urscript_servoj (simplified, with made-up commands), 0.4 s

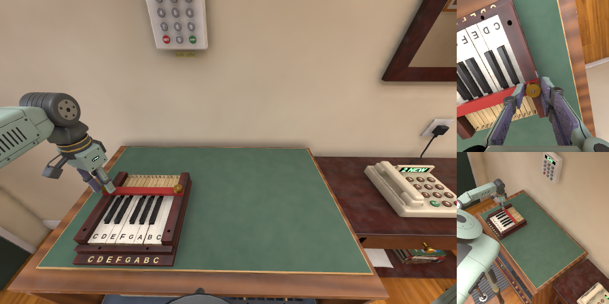R joints -72 114 87 99 66 89 -163, 695 168 105, 0 0 -100, 70 72 0, 31. Torso joints 617. Base. Camera 234 -34 517, 71 -31 -64, -40 -92 0
servoj([-1.2641, 1.9908, 1.5218, 1.7300, 1.1511, 1.5494, -2.8442])
rq_move(189)
set_torso([0.617])
set_base([0.000, 0.000, 0.0000])

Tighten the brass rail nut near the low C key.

servoj([-1.2648, 1.9907, 1.5211, 1.7304, 1.1510, 1.5497, -2.8396])
rq_move(255)
